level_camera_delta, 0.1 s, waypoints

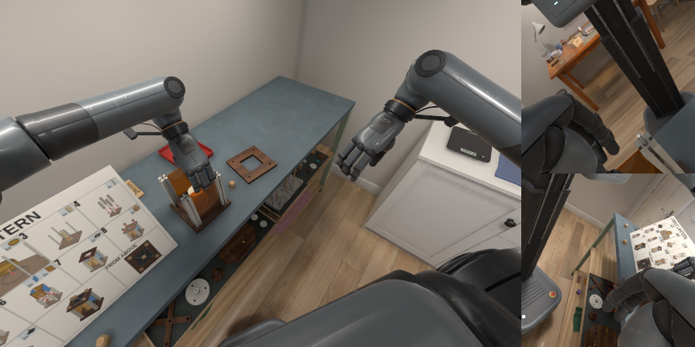R 263 399 362, 0 100 -1, -86 -1 -50, 64, tips 17 6 124, 27 87 125, 6 87 125, -16 87 121. L -178 456 354, 1 100 -2, -68 2 74, 16, tips 17 -30 124, 25 -63 125, 6 -63 124, -14 -64 121. Base. Camera 642, 0 76 65, 100 0 0

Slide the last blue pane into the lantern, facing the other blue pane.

R500499500500499500501t500499500i500500500m500500500r500500500 L416407497501449501501t500501500i500499500m500500500r500501500 B500500500
